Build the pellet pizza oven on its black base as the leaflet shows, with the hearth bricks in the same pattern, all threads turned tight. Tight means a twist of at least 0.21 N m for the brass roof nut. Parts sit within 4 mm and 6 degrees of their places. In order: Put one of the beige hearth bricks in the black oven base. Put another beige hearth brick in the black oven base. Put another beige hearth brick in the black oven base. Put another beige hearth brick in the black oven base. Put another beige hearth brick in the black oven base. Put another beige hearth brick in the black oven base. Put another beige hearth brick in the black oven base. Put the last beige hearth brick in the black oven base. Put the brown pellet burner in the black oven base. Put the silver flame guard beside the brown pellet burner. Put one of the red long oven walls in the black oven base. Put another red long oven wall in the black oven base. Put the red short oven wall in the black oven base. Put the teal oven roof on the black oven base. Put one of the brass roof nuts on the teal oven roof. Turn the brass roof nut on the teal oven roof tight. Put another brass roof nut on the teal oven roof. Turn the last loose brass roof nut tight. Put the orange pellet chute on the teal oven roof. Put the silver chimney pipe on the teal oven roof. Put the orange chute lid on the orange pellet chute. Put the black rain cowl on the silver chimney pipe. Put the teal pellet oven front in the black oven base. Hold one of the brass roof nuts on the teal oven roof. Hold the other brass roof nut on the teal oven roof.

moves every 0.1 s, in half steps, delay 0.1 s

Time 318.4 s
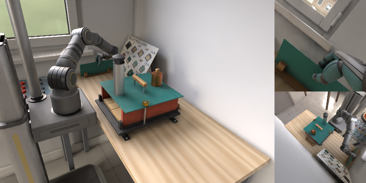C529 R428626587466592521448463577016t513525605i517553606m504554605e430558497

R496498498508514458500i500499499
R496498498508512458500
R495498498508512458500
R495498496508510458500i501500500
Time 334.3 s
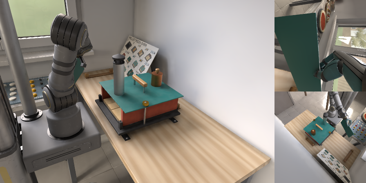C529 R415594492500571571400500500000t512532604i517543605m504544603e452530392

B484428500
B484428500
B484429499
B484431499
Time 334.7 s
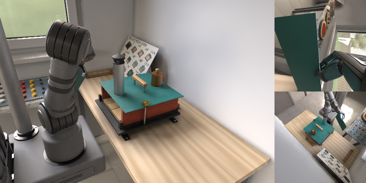C529 R426593459500571571400500500000t512532604i517543605m504544603e463530356

B485434500
B486439500
B487444500
B489450500
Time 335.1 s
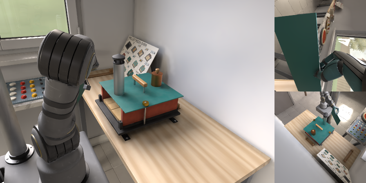C529 R434593433500571571400500500000t512532604i517543605m504544603e471530330

B491457500
B492464500
B493472500
Rm500496498 B495481500
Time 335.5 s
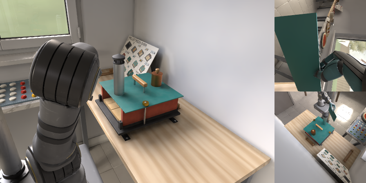C529 R439593419500571571400500500000t512532604i517543605m504544603e475530318

B498490500
hold
hold
hold
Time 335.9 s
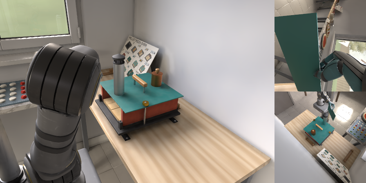C529 R440594416500571571400500500000t512532604i517543605m504544604e477530312

hold
hold
R504498500
R505496502500498500500
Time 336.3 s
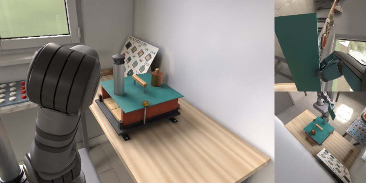C529 R440594416500571571400500500000t512532604i517543605m504544604e477530312

R508494506500496500500
R513494510500494500500
R519492517500490500500
R524492524500488500500
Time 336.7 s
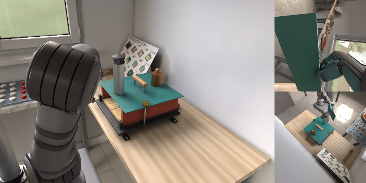C529 R441593417498571571400500497000t512532604i517543605m504544604e476530314

R534492532500484500500
R540494538497480501500
R543496541497478501500
R544494539498478499500
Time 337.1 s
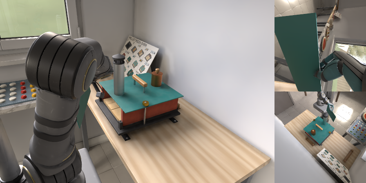C529 R445592422492571570401500489000t512532604i517543605m504544604e474528320

R541492540503478499500e355498615
R537494536503480497500e377510610
R531500533503482499500e435516594
R529508528500484500500e501516566
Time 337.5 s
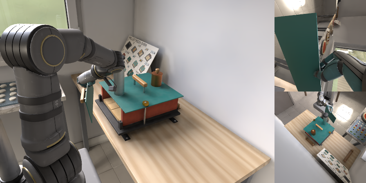C529 R451592429484571568403501476000t512532604i517543605m504544604e452527340

R530508526499484502500e538512547
R530510526499484502500e557514538
R532508527500482500500e569516537
R534510528500482500500e572520536
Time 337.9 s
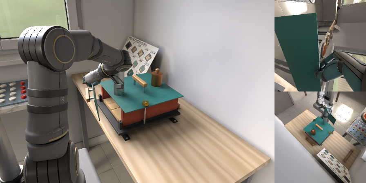C529 R455594433478572566405500468000t512532604i517543605m504544604e457529346

R535512531502480501500e572526541
R536516531501478503500e572534545
R536522531501478503500e569538548
R534524528501480503500e562540543
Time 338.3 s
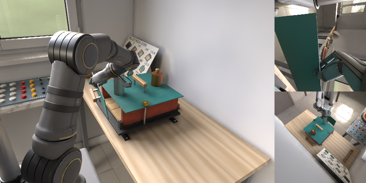C529 R460596438471572563409500458000t512532604i517543605m504544604e467533352

R527524523502482501500e552536536
R520520515500486500500e541530527
R513516510500490500500e529522519
R507512503500494500500e518516513
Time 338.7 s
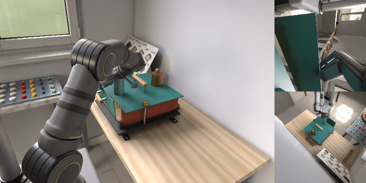C529 R463600442464572560414500449000t512532604i517543605m504544604e476539359

R505508502e510510507
hold
hold
hold
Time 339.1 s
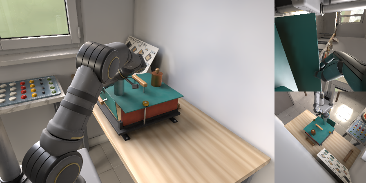C529 R464602442463572559415500447000t512532604i517543605m504544604e479541360

hold
R504500500500498500500
R509502504
R515504506
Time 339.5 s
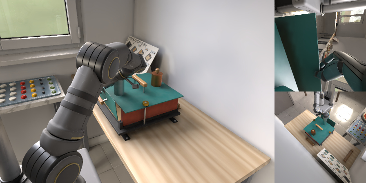C529 R464602442463572559415500447000t512532604i517543605m504544604e479541360

R514506508
R511504505
hold
hold
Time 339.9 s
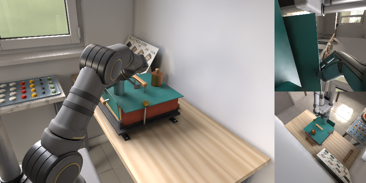C529 R466603444463572559415500447000t512532604i517543605m504544604e480543362

hold
R503502499
R503506499
R503510499e513506499
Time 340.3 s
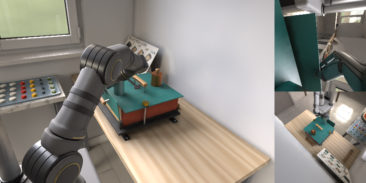C529 R466604444463572559415500447000t512532604i517543605m504544604e480543363

R503512499e519506497
hold
R504504500502498501500
hold
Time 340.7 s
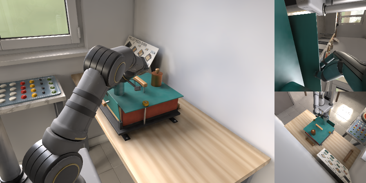C529 R466606444463572559415500447000t512532604i517543605m504544604e482544362

R504500500502496501500
R505498498
R505500498500496500500
R506500496500498500500
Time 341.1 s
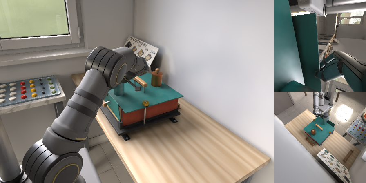C529 R467606444461571558417500445000t512532604i517543605m504544604e483545363

R505502493500500500500e510502493
R504502491500502500500m500497499e511500490
R502502490e512498488
R501504492498502499500
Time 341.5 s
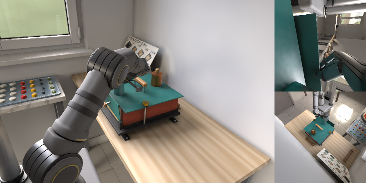C529 R467607444461572558416500445000t512532604i517543605m504545604e484545362

R499504497
R500508500496500498500
R499508502496500498500
R501506503
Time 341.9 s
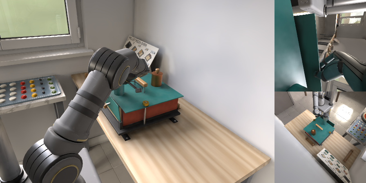C529 R467608444462572558416500446000t512532604i517543605m504545604e485545362

R502502501498502499500
R502500501
R503500499500504500500
hold
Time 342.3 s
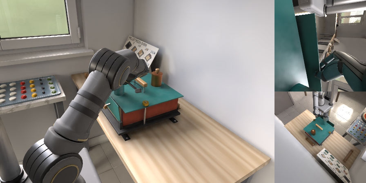C529 R467609444463573557416499446000t512532604i517543605m504545604e485546363

R504500500500504500500
R506500501
R505502502501500498500
R505504502
